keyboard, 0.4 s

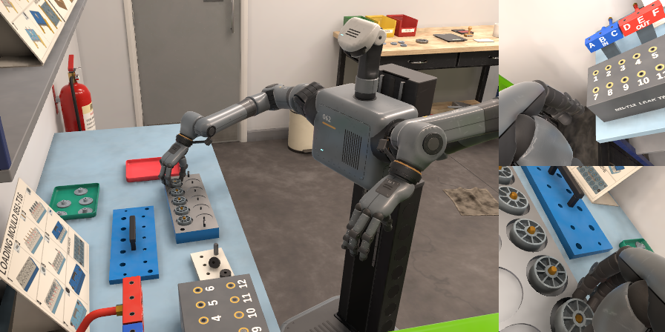R -262 871 1557, -3 100 2, -70 -1 -71, 36, tips 17 19 123, 26 73 125, 6 71 124, -14 42 56. L 256 598 840, 0 100 0, 79 -1 61, 96, tips 17 13 122, 29 -106 123, 6 -107 125, -18 -107 121. Base. Camera 928, 0 46 89, 100 -1 0

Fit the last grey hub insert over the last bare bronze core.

R> r3 z3 thumb -1 -13 2 index 1 9 1 middle 0 7 2
